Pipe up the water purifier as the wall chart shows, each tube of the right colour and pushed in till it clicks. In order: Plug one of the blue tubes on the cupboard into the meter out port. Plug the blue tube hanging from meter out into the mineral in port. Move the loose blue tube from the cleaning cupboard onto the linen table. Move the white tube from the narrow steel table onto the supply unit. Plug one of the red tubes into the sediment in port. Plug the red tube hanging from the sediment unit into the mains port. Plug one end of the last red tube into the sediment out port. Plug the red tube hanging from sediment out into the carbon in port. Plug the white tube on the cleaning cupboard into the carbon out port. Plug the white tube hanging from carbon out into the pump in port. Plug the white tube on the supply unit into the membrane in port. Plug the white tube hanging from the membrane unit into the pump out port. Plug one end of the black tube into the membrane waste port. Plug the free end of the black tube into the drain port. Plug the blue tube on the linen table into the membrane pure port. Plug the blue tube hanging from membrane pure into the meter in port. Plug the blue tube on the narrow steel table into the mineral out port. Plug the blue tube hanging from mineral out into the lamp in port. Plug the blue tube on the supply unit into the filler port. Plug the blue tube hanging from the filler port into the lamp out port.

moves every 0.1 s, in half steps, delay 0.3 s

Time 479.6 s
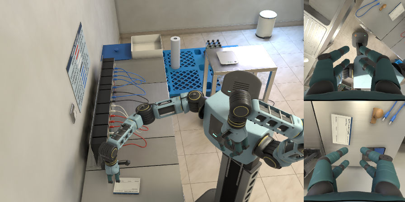C542 R433815449500600500509500400026t518478631i519521631m481521631r481479631e475765513 L558710406500600500436500577021t519519631i519481631m481481631r481519632e624693399

B521527500
B519524500
B516521500
B513517499
B510512499
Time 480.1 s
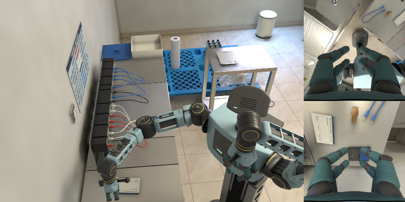C542 R434815426500600500509500400026t518478631i519521631m481521631r481479631e476765490 L559710383500600500436500577021t519519631i519481631m481481631r481519632e625693376

B507509500
B504505500
hold
hold
R523516495500506500500
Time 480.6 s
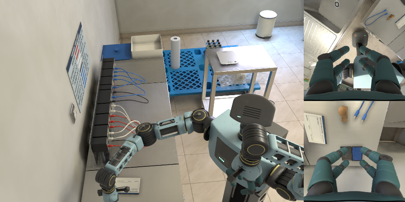C542 R434815415500600500509500400026t518478631i519521631m481521631r481479631e477765479 L559710372500600500436500577021t519519631i519481631m481481631r481519632e625693365

R549534481500514500500
R577554467500522500500
R596566459500528500500
R606574458500532500500
R609576460498534499500
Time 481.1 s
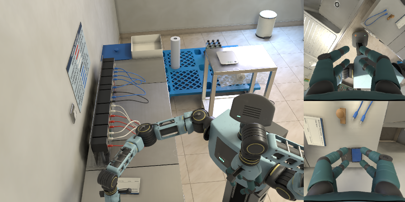C542 R437818414500600500505500400026t518478631i519521631m481521631r481479631e477767479 L559710373500600500436500577021t519519631i519481631m481481631r481519632e625693365

R603584463498534499500
R590590465498532499500
R565590474498526499500e520538477
R541580484498518499500
R522552494
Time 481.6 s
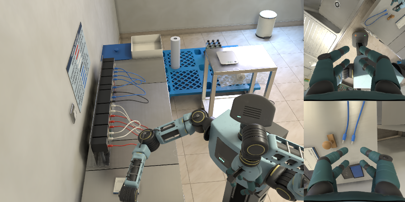C542 R459834404499600500481500402026t518478631i519521631m481521631r481479631e480777478 L559710372500600500436500577021t519519631i519481631m481481631r481519632e625693365

R509524500
hold
R501500503500500500500
hold
R502498501
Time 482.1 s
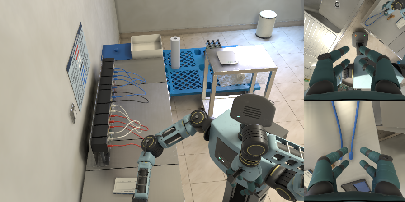C542 R468850400500600500468500405026t518478631i519521631m481521631r481479631e483783474 L559710372500600500436500577021t519519631i519481631m481481631r481519632e625693364

R501502503500502500500
R500516509500506500500
R496534516500512500500
R496546516500512500500
R497552514500510500500
